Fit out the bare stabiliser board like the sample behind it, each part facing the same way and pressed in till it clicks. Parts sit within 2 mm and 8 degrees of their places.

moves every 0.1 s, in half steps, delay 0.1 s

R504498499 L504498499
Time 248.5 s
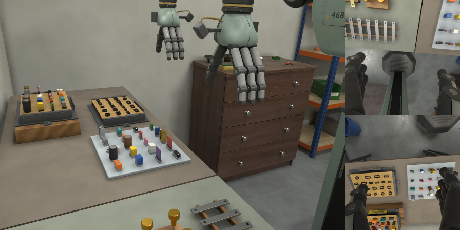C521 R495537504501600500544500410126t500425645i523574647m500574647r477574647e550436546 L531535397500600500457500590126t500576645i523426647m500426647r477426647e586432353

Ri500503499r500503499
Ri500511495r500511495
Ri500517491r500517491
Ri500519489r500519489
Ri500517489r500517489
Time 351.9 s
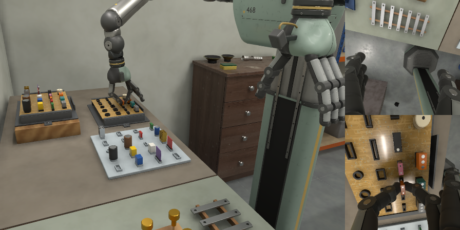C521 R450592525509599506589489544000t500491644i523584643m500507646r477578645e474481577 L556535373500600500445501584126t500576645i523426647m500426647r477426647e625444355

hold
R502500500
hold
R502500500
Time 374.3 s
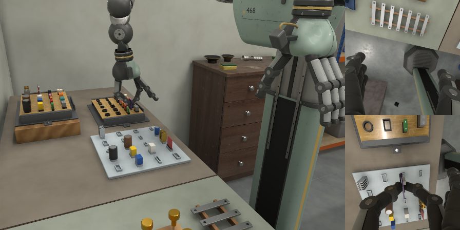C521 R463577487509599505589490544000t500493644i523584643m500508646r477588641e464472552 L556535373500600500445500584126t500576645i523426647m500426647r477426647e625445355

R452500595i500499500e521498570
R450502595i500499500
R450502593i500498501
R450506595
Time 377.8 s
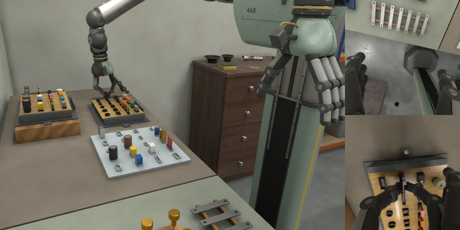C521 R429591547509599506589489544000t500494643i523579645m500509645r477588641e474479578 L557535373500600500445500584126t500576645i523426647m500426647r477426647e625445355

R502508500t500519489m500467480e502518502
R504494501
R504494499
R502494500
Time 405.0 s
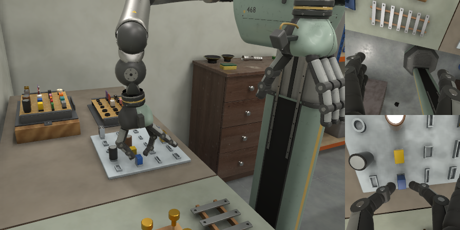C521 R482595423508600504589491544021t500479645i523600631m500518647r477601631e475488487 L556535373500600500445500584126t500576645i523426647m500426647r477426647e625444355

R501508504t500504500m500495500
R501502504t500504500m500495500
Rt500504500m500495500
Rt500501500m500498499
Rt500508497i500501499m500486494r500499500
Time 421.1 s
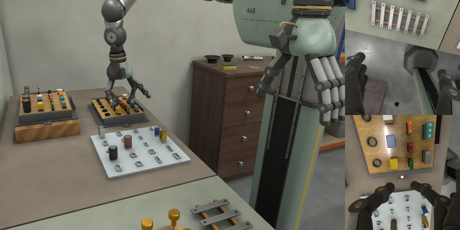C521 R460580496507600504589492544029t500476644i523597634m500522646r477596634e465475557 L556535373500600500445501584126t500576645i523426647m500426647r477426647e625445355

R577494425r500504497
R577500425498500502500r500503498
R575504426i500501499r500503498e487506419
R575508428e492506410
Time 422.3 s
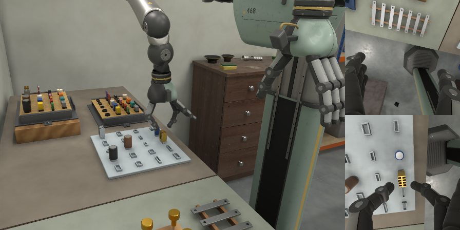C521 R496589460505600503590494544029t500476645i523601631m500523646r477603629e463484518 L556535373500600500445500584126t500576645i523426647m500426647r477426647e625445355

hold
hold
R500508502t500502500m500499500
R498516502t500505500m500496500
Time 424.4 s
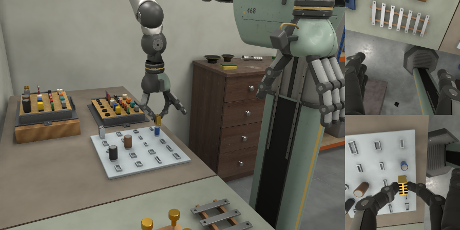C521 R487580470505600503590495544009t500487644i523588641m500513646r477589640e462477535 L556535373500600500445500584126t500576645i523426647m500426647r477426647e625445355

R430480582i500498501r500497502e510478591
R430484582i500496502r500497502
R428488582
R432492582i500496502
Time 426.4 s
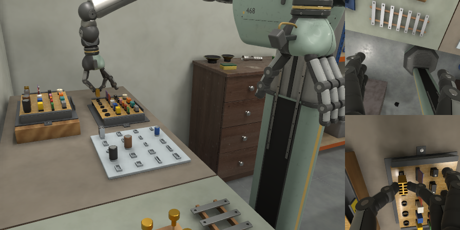C521 R419585543506600503589493544009t500487644i523577645m500513646r477580644e473479575 L556535373500600500445501584126t500576645i523426647m500426647r477426647e625445355

hold
R504498499
hold
R502502500
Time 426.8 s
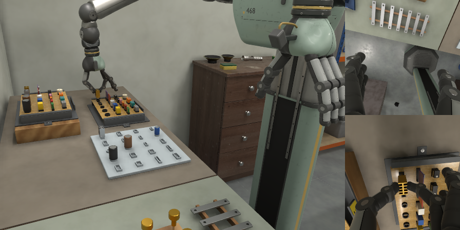C521 R419586543505600503589494544009t500487644i523577645m500513646r477578645e473479575 L556535373500600500445501584126t500576645i523426647m500426647r477426647e625445355

R502506500
R502510500
R502512500
hold
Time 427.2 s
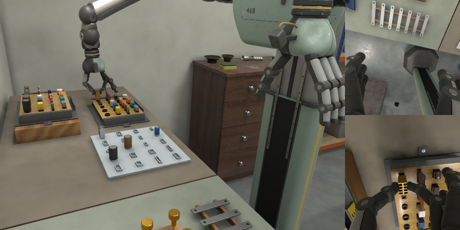C521 R419588543505600503589494544009t500487644i523577645m500513646r477578645e472480574 L556535373500600500445501584126t500576645i523426647m500426647r477426647e625445355

hold
hold
hold
hold
R504498497
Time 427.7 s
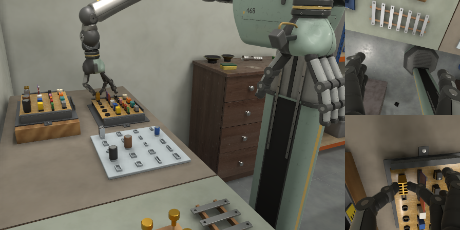C521 R419588543505600503589494544009t500487644i523577645m500513646r477578645e472480574 L556535373500600500445501584126t500576645i523426647m500426647r477426647e625445355

hold
hold
hold
Rt500511495m500482492
R502500500t500499500m500499500
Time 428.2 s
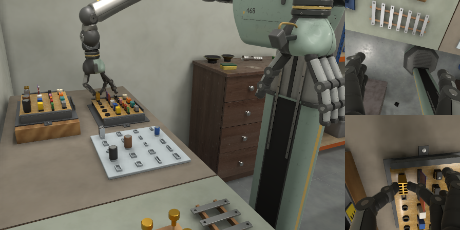C521 R420588542505600503590494544010t500486644i523577645m500513646r477578645e472480574 L556535373500600500445501584126t500576645i523426647m500426647r477426647e625445355

Rm500501500
hold
R502498500t500499500
R502494500m500500499
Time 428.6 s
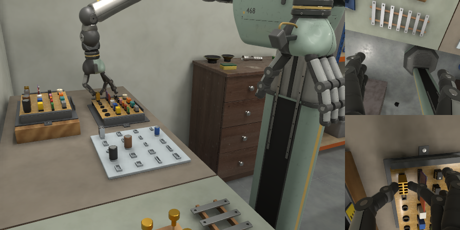C521 R420588542505600503589494544014t500485644i523577645m500516646r477578645e472480574 L556535373500600500445501584126t500576645i523426647m500426647r477426647e625445355

R504480499t500496500m500503500
R504468499
R502472500m500502500
Rt500498500i500512493m500501500r500512494
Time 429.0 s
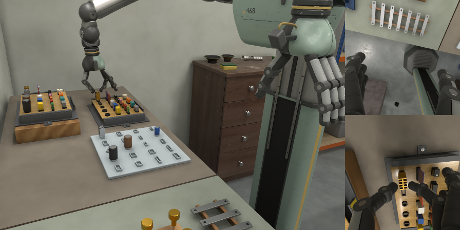C521 R420584542505600503589494544019t500481644i523577645m500518646r477578645e473478575 L556535373500600500445501584126t500576645i523426647m500426647r477426647e625445355

Rt500498500i500514492r500514492
Ri500514492r500517490
Rt500501501i500518488m500500501r500517488
R504500499t500504501m500496501
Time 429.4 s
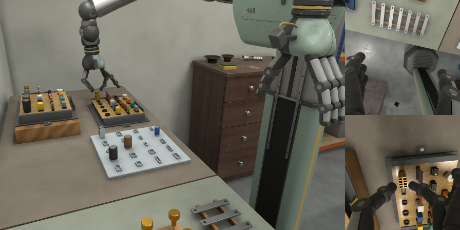C521 R419584542505600503589494544021t500480645i523594636m500519646r477595635e473478575 L556535373500600500445501584126t500576645i523426647m500426647r477426647e625445355

Rt500504500
Rt500505500m500495500
Rt500506500m500494500
R502500500m500494500
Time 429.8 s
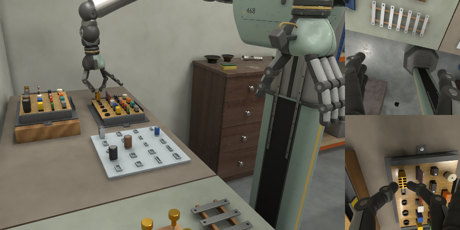C521 R420584542505600503589494544011t500485645i523601630m500514647r477602629e473478575 L556535373500600500445501584126t500576645i523426647m500426647r477426647e625445355

Rt500505500m500494500
Rt500506500m500494500
R504498499t500506500m500494500
Rt500503499m500498499
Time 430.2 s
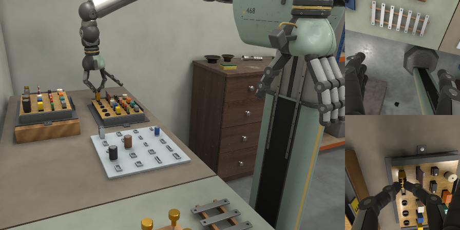C521 R420584542505600503589494544000t500491645i523601630m500507647r477602629e473478575 L556535373500600500445501584126t500576645i523426647m500426647r477426647e625445355

R502500500t500506497i500500499m500490495r500499501
R502510500t500508496i500495504m500488494r500494505
R502520500i500492507m500487495r500493506
R502526500t500503499i500494505m500494499r500493506
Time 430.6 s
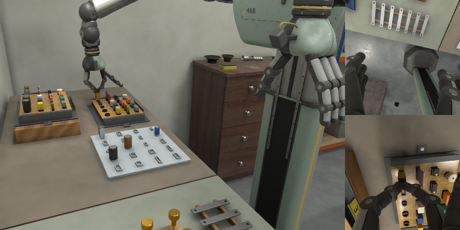C521 R420585542505600503590494544000t500492644i523595636m500505645r477598633e473479575 L557535373500600500445500584126t500576645i523426647m500426647r477426647e625445355

R502530502t500510496i500499501m500485494r500495504
R500510502t500517491m500475486e495496495
R502490500t500520489i500498501m500470482r500496503
R502486500i500497502r500496503
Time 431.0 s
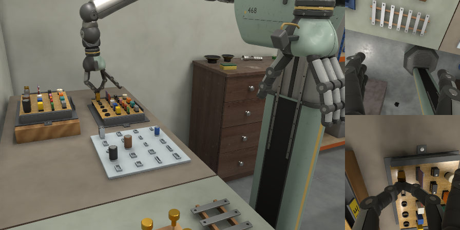C521 R420585542505600503589494544000t500493644i523593637m500505645r477594637e472478574 L556535373500600500445501584126t500576645i523426647m500426647r477426647e625445355

Ri500497502
R506492501i500495503r500497502
Ri500495503
Ri500495503
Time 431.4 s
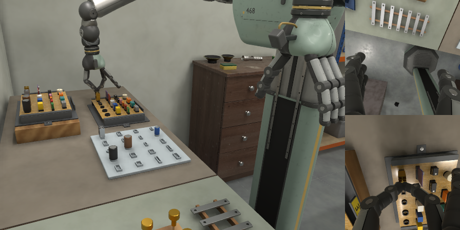C521 R420584542505600503589494544000t500493644i523588640m500504645r477589640e473477575 L556535373500600499445500584126t500576645i523426647m500426647r477426647e625445355

Ri500495502r500499501
R500500500i500496502r500498501
Rt500513493i500493504m500478488r500495503
Rt500507496i500493503m500488494r500494503
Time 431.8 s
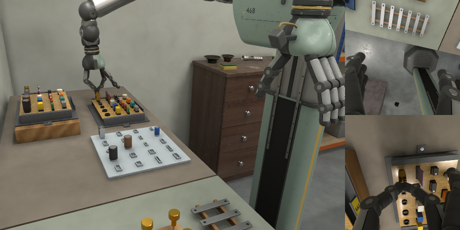C521 R420584542505600503589494544000t500493644i523583643m500505646r477585642e473478575 L556535373500600500445501584126t500576645i523426647m500426647r477426647e625445355

Rt500500499i500493503m500497499r500499500
R502498500i500500499m500497499r500507496
Rt500501499i500506497m500498499r500512492
R502492500t500500499i500509496m500499499r500513492
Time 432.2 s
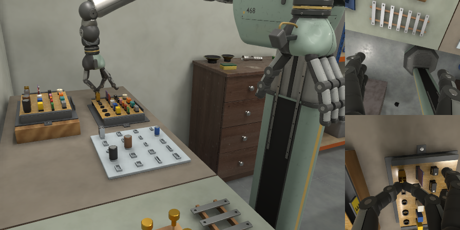C521 R420584542505600503589494544000t500491644i523579645m500505646r477584643e473478575 L556535373500600500445501584126t500576645i523426647m500426647r477426647e625445355

R502482500t500492500i500513493m500508500r500507495
R507474489t500485501i500514492m500517501r500512491
R512468470t500483501i500513491m500519501r500509493
R519468445t500488501i500511491m500514501r500509493
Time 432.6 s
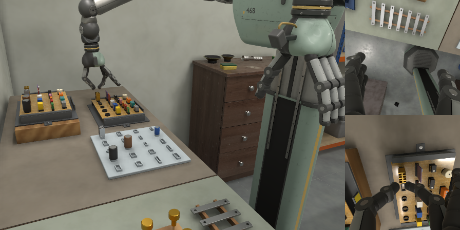C521 R421579539505600503589494544020t500480645i523595636m500518647r477593637e473476575 L556535374500600499445501584126t500576645i523426647m500426647r477426647e625445355

R526474420i500505495m500506500
R532482403t500498500i500507494
R533490395r500504497
R533496395i500506495e474492439
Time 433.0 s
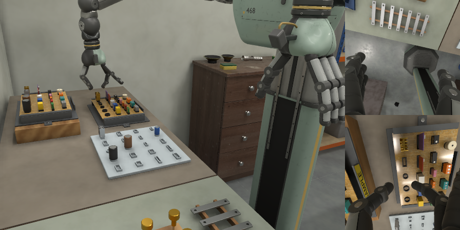C521 R427575520505600503589494544032t500474645i523600632m500524647r477596635e469475568 L556535373500600500445501584126t500576645i523426647m500426647r477426647e625445355

R534498393r500504497
R534500391t500501500m500499500r500504496
R534506393r500504496
R532510393
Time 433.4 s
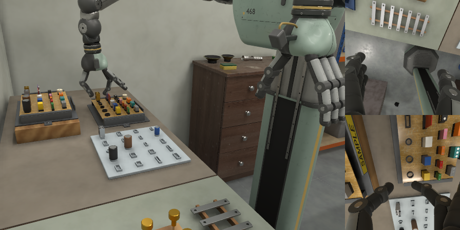C521 R434576497505600503589494544031t500475645i523603629m500524647r477598633e464474554 L556535373500600500445501584126t500576645i523426647m500426647r477426647e625445355

R532514393500500500500r500502498
R531520395
R529526401e492512406
R525530416r500506495e495518418
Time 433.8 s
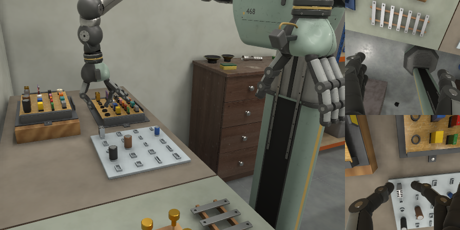C521 R441581474505600504590494544030t500475645i523603629m500523647r477597634e462477535 L556535373500600500445501584126t500576645i523426647m500426647r477426647e625445355

R520536437e499526434
R511538464r500507494
R504532485r500503497
R502522500
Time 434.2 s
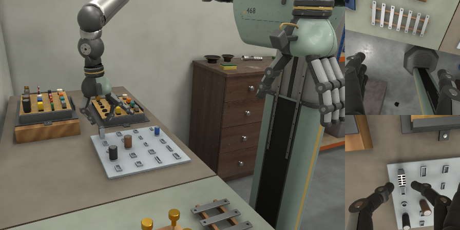C521 R444589464505600503589494544030t500475645i523603629m500523647r477603629e462482525 L556535373500600500445500584126t500576645i523426647m500426647r477426647e625445355

hold
hold
hold
hold
hold
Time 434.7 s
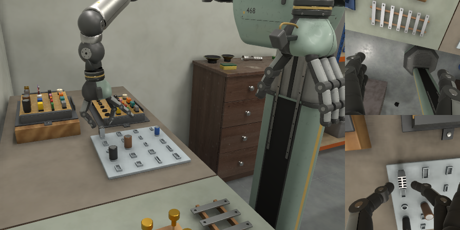C521 R444590464505600503589494544030t500475645i523603629m500523647r477603629e462483525 L556535373500600500445500584126t500576645i523426647m500426647r477426647e625445355

hold
hold
R503498504
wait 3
R500506502t500504500m500496500
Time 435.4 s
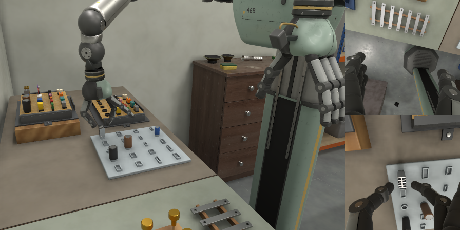C521 R444590464505600503590494544030t500475645i523603629m500523647r477603629e462482525 L556535373500600500445500584126t500576645i523426647m500426647r477426647e625445355

R501516504t500505500m500495500
R501518504t500505500m500495500
R500514502t500505500m500495500
Rt500505500m500495500
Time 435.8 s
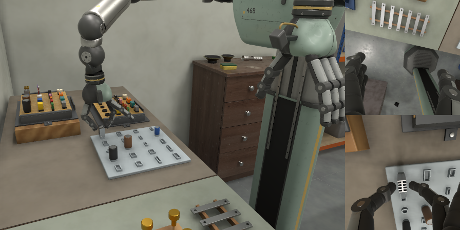C521 R444593464505600503590494544020t500480645i523603629m500518647r477603629e462484524 L556535373500600500445500584126t500576645i523426647m500426647r477426647e625445355

R502504502t500505500m500495500
Rt500505500m500495500
Rt500505500m500498500
Rt500504498m500492497r500499501
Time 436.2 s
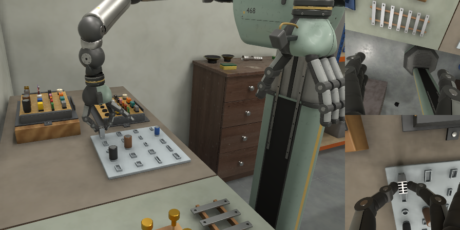C521 R444594464505600503590494544013t500485645i523603629m500515647r477603629e462485524 L556535373500600500445500584126t500576645i523426647m500426647r477426647e625445355

Rt500512494i500497503m500479490r500495505
R502496502t500520489i500494505m500468481r500494505
R502488502t500522488i500492506m500466479r500494505
R501478504t500522489i500493505m500466480r500494505
R500466512i500494505r500494505
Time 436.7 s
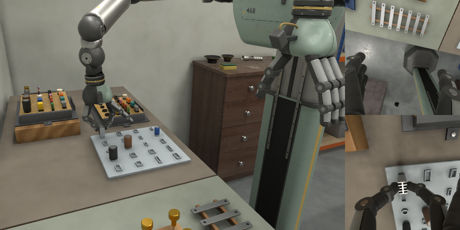C521 R444593465505600503589494544010t500486644i523596635m500513646r477597634e462484525 L556535373500600500445500584126t500576645i523426647m500426647r477426647e625445355

R495456527i500493504r500493505
R490454550i500493504r500494504
R485460573i500496503
R479466587r500496503
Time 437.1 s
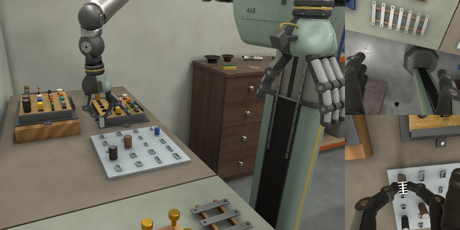C521 R442584472505600503589494544010t500486644i523586642m500513646r477590639e462478536 L556535373500600500445500584126t500576645i523426647m500426647r477426647e625445355

R478474594r500495503
R477482598e511482569
R476486596r500499500
R476490596r500499500
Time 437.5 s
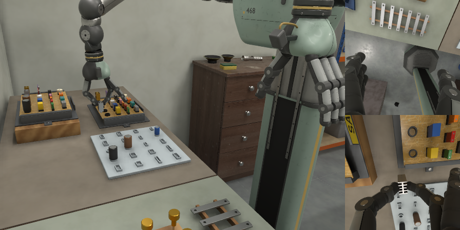C521 R436579492505600503589494544010t500486644i523589640m500513646r477584643e464475552 L556535373500600500445500584126t500576645i523426647m500426647r477426647e625445355

R477494598r500498501
R477496598r500496502
R477500598
R478506594
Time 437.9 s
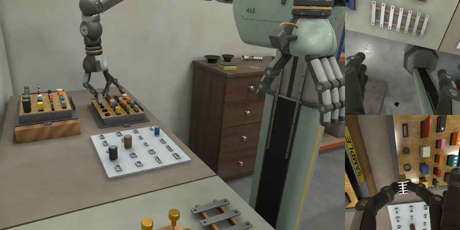C521 R430578513505600503589494544010t500486644i523589640m500513646r477582643e469475566 L556535373500600500445500584126t500576645i523426647m500426647r477426647e625445355

R479512587r500498501
R483520569
R489526552
R495524527
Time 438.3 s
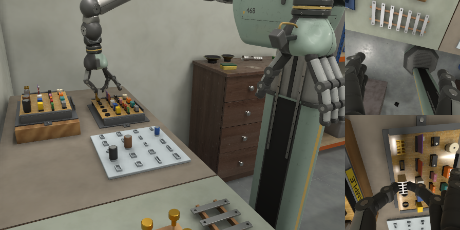C521 R425582530505600503589494544010t500486644i523589640m500513646r477580644e472477573 L556535374500600500445501584126t500576645i523426647m500426647r477426647e625445355

R499518508
R502510500
hold
hold
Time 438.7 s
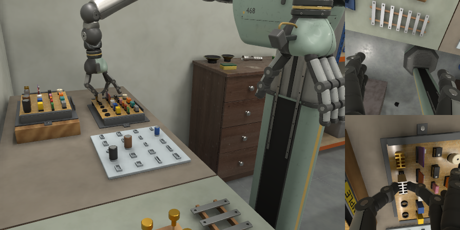C521 R425586532505600504589494544010t500486644i523589640m500513646r477580644e471479572 L556535373500600500445501584126t500576645i523426647m500426647r477426647e625445355

hold
hold
hold
R502496498
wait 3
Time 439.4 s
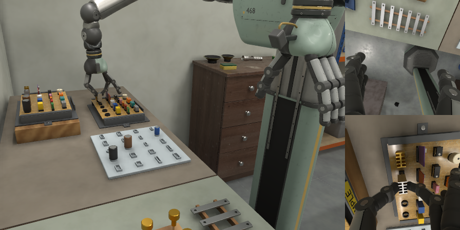C521 R425585532505600504589494544010t500486644i523589640m500513646r477580644e471479572 L556535373500600500445501584126t500576645i523426647m500426647r477426647e625445355

R504502501
R504508501
R502512502
R502512500e494500489
hold
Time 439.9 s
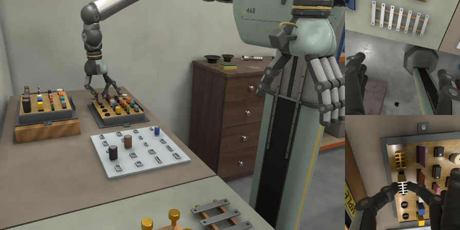C521 R425587532505600504590494544010t500486644i523589640m500513646r477580644e471479572 L556535373500600500445501584126t500576645i523426647m500426647r477426647e625445355

R502500498
R502498500
hold
Rt500516492m500473486r500499500
R502500500t500506498m500490497
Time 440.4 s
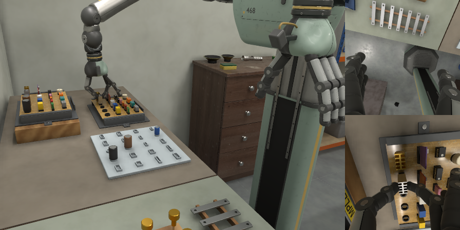C521 R425588532505600504589494544010t500486644i523589640m500513646r477580644e471479571 L556535373500600500445501584126t500576645i523426647m500426647r477426647e625445355

Rt500499500m500500501r500501500
Rm500501500r500501500
Rt500499500
Rt500499500m500500499
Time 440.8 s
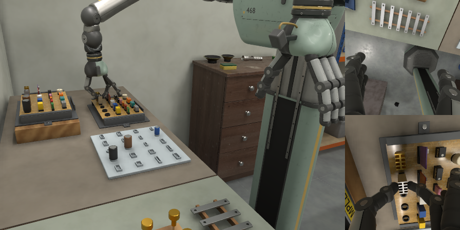C521 R425588532505600504589494544014t500484644i523589640m500516647r477581644e471479571 L556535373500600500445501584126t500576645i523426647m500426647r477426647e625445355

R502494500t500497500m500502499
R502480500t500496499m500503499
R502468500
R504474499t500498500i500504497m500502500r500507496
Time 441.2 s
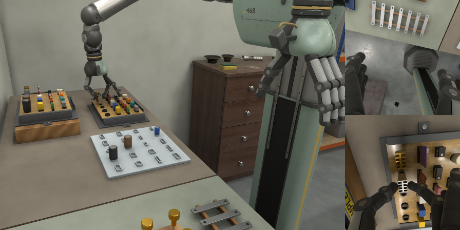C521 R425586531505600504589494544018t500482644i523589640m500517646r477581644e471478572 L556535373500600500445501584126t500576645i523426647m500426647r477426647e625445355

Rt500498501i500509493r500512493
Rm500501501r500516489
Ri500507495r500515489
Rt500500501i500510492m500500501r500512490
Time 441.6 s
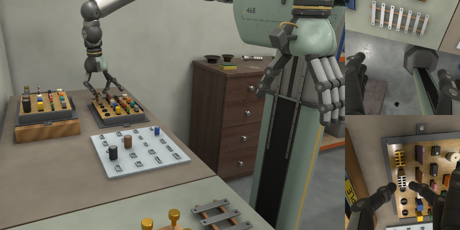C521 R425584532505600504589494544022t500479644i523593637m500519646r477593637e472477573 L556535373500600500445501584126t500576645i523426647m500426647r477426647e625445355

R502498502t500504500m500496500
R502500502m500495500r500504497
Rt500505500m500494500
Rt500505500i500501499m500495500
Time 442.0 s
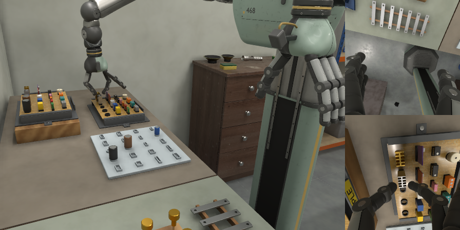C521 R425584532505600504589494544016t500482645i523602630m500516647r477603629e472478573 L556535373500600500445501584126t500576645i523426647m500426647r477426647e625445355

Rt500504500m500495500
Rt500505500m500494500
R502500502t500505500m500494500
Rm500494500
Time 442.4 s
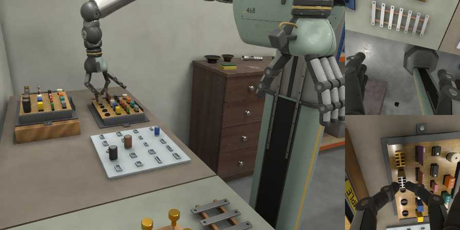C521 R425584532505600504589494544006t500487645i523602629m500510647r477603629e472478573 L556535373500600500445501584126t500576645i523426647m500426647r477426647e625445355

Rt500505500m500495499
R502500500t500505500
R502510500t500503500m500499499
R502520500t500505498i500499501m500491496r500499501
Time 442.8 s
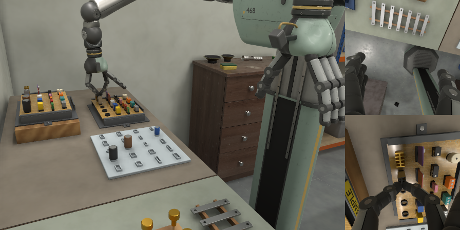C521 R425585532505600504589494544000t500491645i523602629m500506647r477603629e471478572 L556535373500600500445501584126t500576645i523426647m500426647r477426647e625445355

R500528502t500505497i500496503m500489496r500497503
R500530502t500512493i500494505m500478489r500495504
R500510502t500519489i500494505m500469482r500493506
R500490502i500494505r500494505
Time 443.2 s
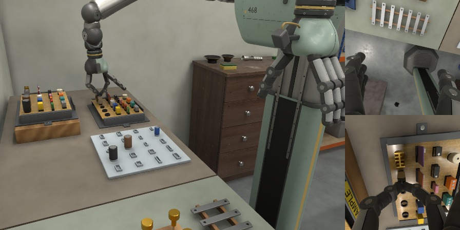C521 R425585532505600504590494544000t500492644i523598633m500505645r477599632e471478572 L557535373500600500445500584126t500576645i523426647m500426647r477426647e625445355

R502484500i500494505r500494505
Rt500518490i500493505r500493505
R506492501i500494504
hold
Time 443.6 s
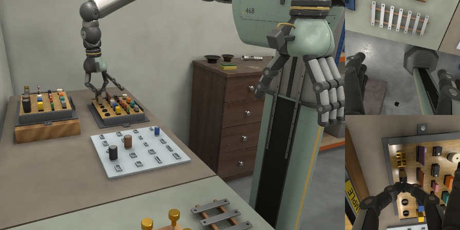C521 R425584532505600504589494544000t500492644i523591638m500504645r477591638e472478573 L556535373500600500445501584126t500576645i523426647m500426647r477426647e625445355

Ri500496502r500497502
Ri500496502r500496502
R500500500i500496502
R500500502t500513494i500493504m500479489r500494503
